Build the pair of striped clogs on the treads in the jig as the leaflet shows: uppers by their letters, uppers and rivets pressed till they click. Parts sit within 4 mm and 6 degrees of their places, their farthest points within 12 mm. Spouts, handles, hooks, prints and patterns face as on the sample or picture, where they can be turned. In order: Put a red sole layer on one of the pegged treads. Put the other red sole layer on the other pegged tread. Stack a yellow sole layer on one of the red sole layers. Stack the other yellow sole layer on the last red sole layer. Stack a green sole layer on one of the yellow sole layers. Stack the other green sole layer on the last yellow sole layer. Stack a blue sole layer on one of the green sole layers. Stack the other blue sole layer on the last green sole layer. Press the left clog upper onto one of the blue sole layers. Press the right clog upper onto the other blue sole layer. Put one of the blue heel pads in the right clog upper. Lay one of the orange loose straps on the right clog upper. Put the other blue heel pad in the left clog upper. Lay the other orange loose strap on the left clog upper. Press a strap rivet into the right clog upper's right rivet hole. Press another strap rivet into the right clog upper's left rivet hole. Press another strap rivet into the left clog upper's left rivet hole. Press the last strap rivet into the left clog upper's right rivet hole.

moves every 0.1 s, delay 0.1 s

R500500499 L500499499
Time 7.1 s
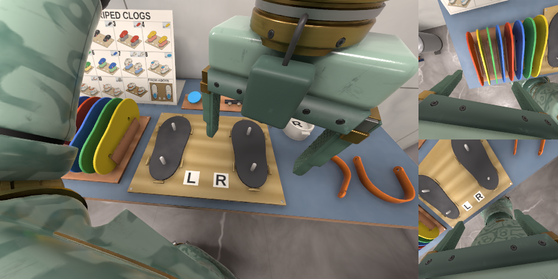C552 R514538278500600501587500451110e579485248 L383536322500600499587499451110e453500325 E529552

R500497499 L500497499
R499490498e498491496 L499491498e498493497
R499481498501500500500e496481492 L499482498501500500500e497486495
R499475497e494474489 L498476497e498480493
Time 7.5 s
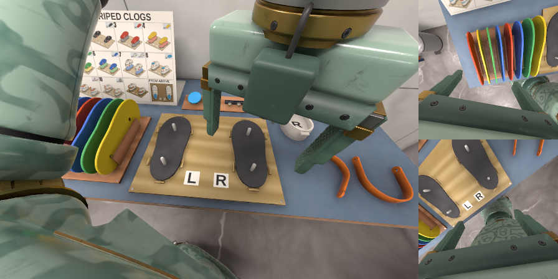C552 R515537279500600501587500451110e579484247 L384535323500600500587499451110e453500325 E529552

R499473498e493472488 L499473498e498477491
R500475500e493474489 L501475500e498479492
R500479501e494476491 L501478500e499482493
R500480500e495477492 L500479500e499481493
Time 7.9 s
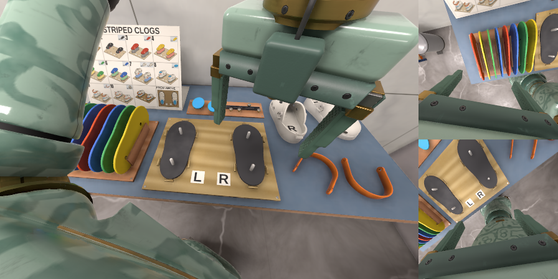C552 R517537284500600501587500451110e580484248 L386535327500600500587500451110e455502327 E529552

R500478500e495478492 L500478500e499481493
R501480500e495479493 L501480501e499483494
R501488501e497483496 L501487501e500489497
R501496502 L501495501499500500500
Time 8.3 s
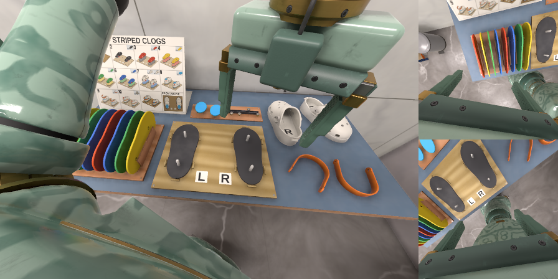C552 R520538289500600501587500451110e580483249 L389536332500600500587500451110e458503329 E529552

hold
hold
R500498499500500500500
hold
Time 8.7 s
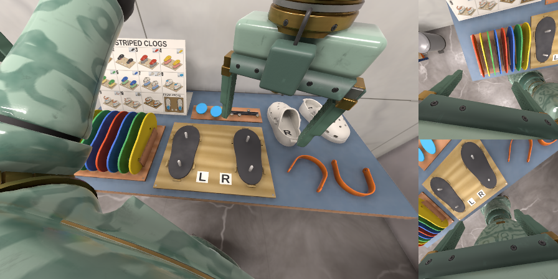C552 R520539289500600501587500451110e580484249 L389537333500600499587499451110e458504329 E529552

B500500501
B503499507
B507496519
B512494533
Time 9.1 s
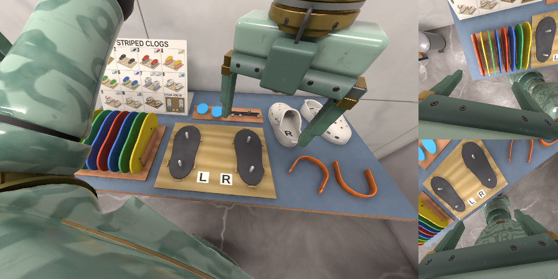C552 R520539289500600501587500451110e580484249 L389537333500600499587499451110e458504329 E529552

B516492545
B520491554
L500500500 B522490561
B523489564
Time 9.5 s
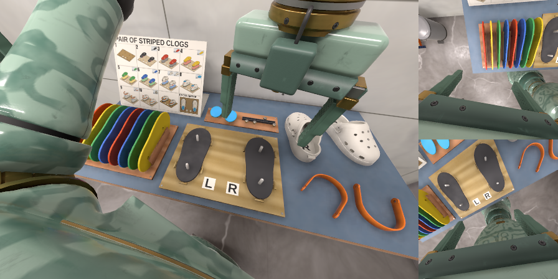C552 R520539289500600501587500451110e580484249 L389537333500600499587499451110e458504329 E529552

B523489563
B522490560
B519491553
B516492543
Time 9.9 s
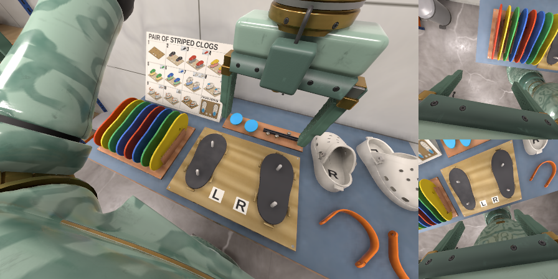C552 R520539289500600501587500451110e580484247 L389537333500600499587499451110e459504329 E529552

B511494532
B506497519
hold
hold
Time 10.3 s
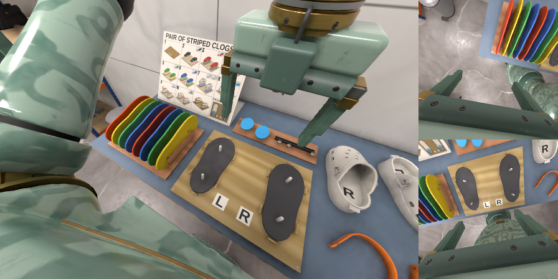C552 R520539289500600501587500451110e580484249 L389537333500600499587499451110e458504329 E529552

hold
hold
hold
hold
E494501
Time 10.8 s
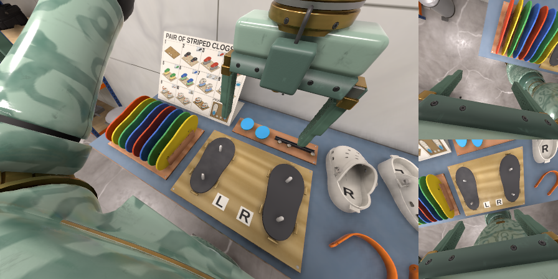C552 R520539289500600501587500451110e580484249 L389537333500600499587499451110e458504329 E529552

E473503
E443506
E415509
E404510
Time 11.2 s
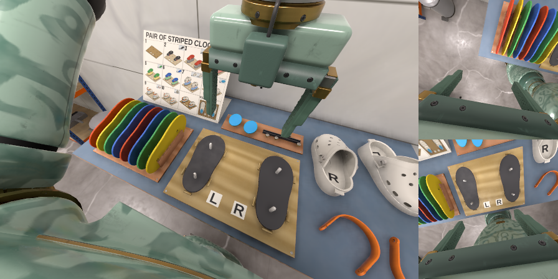C553 R512539292500600501594500465110e577483261 L376536316500600499593499464110e444504322 E521553

E414509
E443506
hold
hold
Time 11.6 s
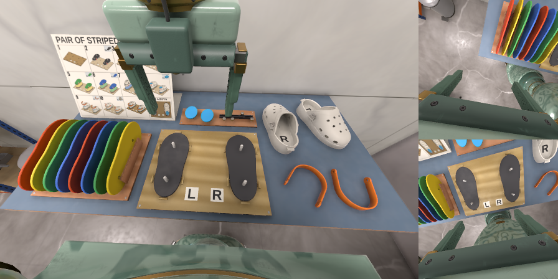C555 R490538293500600501600500499110e562483287 L354536269501600499600499499110e417503298 E501555

hold
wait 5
L500500499500501500500
L500500498499502501500
L500501497499503501500
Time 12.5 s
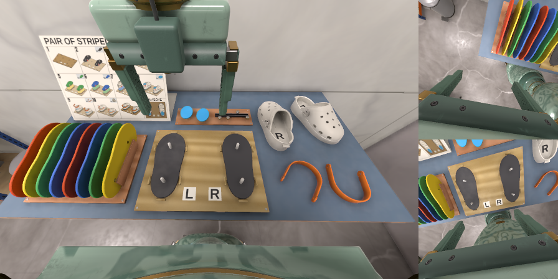C555 R490538293500600501600500500110e561483288 L354536267501600499600499499110e416503298 E500555

L501501497499504501500
L501501496498505501500e506496500
L500501495497507502500e506496500
L499502495497508502500e505499501
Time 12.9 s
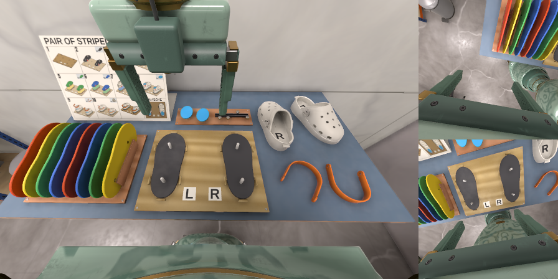C555 R490538293500600501600500500110e561483288 L354536266499600497600501493110e417503298 E500555

L499503494497508502500e505499501
L499502493496509503500e507498501
L498502493496510504500e507500502
L498502493495511504500e509499502
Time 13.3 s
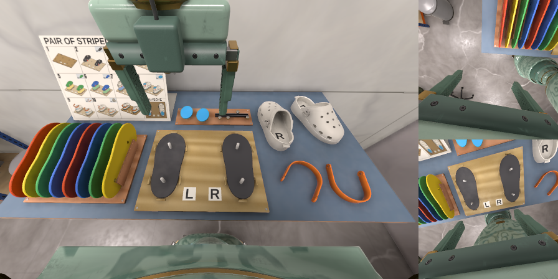C555 R490538293500600501600500500110e561483288 L354538263494599492598504478110e420502298 E500555

L497503492494512504500e508498501
L496503492494512505500e509498501
L495502492494513506500e510498501
L494501491493514506500e510498501
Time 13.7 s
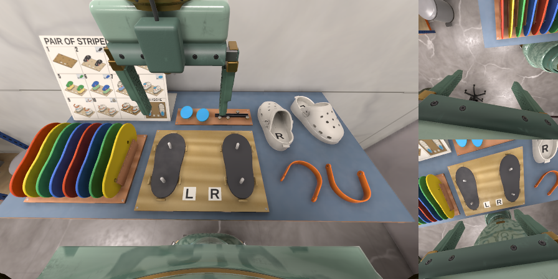C555 R490538293500600501600500500110e561483288 L352539260486598486592507462110e423502299 E500555

L493501491492514507500e511500502
L492501492491514507500e514499502
L491500492490514508500e514498501
L491498491490514509500e515498501
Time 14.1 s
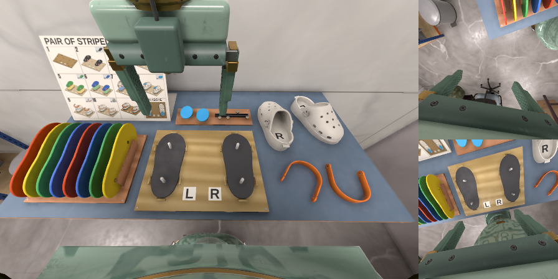C555 R490538293500600501600500500110e561483288 L348540256471593478579510440110e430500299 E500555

L490496491489514509500e514499501
L490495491488514510500e515498500
L490493492487514511500e516499500
L490490492486513512500e517501501
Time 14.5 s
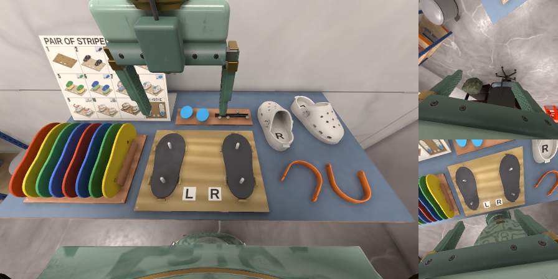C555 R490538293500600501600500500110e561483288 L345539253455585472565509424110e434499299 E500555

L490489492485512512500e517501501
L491486491485511513500e516499499
L492483491484510514500e517498498
L492479493483508515500e516499498
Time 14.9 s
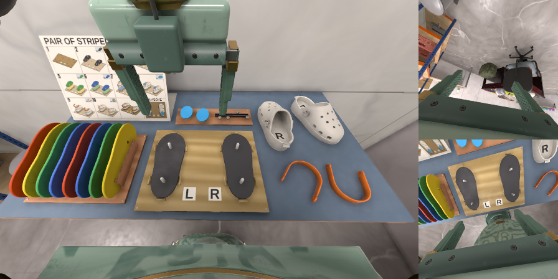C555 R490538293500600501600500500110e561483287 L340534249435568465548501412110e442499299 E500555

L491475494483507516500e514499498
L491470494483505517500e510500498
L490465494485503519500e508498498
L490460495486500521500e504496497
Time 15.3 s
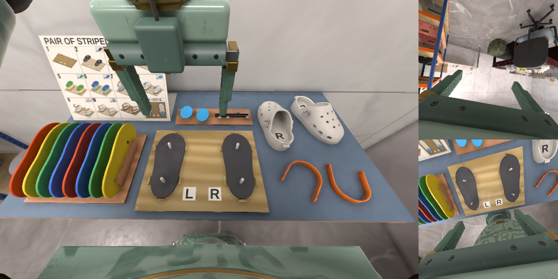C555 R490538293500600501600500500110e561483287 L336523247418541459539487409110e448498298 E500555

L491457495488497522500e500495497
L491454494491494523500e495494498
L494454491494490524500e491493498
L500458486496485523500e486493497
